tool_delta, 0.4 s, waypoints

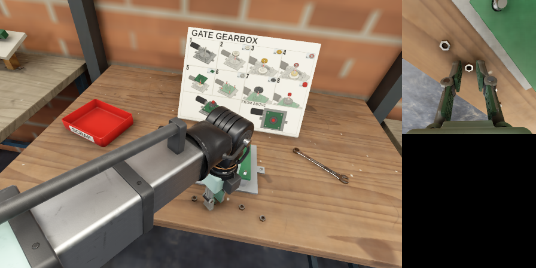R 65 495 302, 0 100 0, 76 0 65, 23. Base. Camera 512, 4 68 74, 100 -6 0

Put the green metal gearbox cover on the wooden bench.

R516522372500500543539 B500500500
